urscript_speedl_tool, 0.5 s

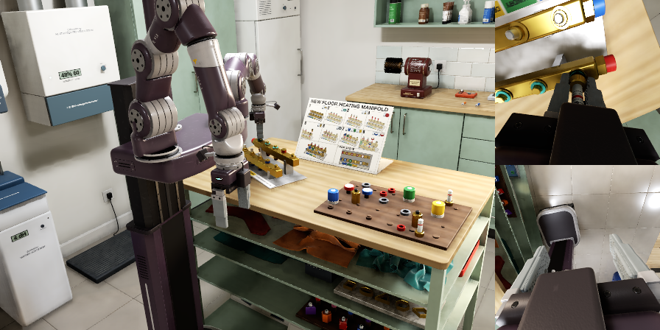R -63 490 931, 0 100 0, -49 0 -87, 94. L 23 635 1983, 0 100 1, -3 -1 100, 26. Base. Camera 759, -2 37 93, 100 6 0

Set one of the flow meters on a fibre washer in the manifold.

speedl(in_tool([0.000, 0.001, 0.000, 0.00, 0.00, 0.00]), a=5) # right
rq_move(0) # right
speedl(in_tool([0.001, 0.000, 0.008, 0.00, 0.00, 0.00]), a=5) # left
rq_move(252) # left
set_base([0.000, 0.000, 0.000])
